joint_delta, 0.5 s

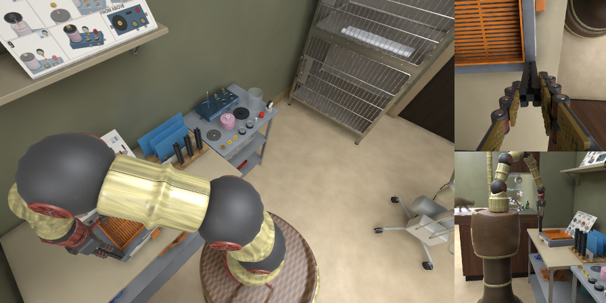R joints -35 20 36 93 1 30 -57, 473 313 216, 1 1 -100, -100 -3 -1, 25. Torso joints 344. Base. Camera 24 142 1074, 37 -44 -82, -76 -65 1

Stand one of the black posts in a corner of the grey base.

R500505499495500506500516 B500500500
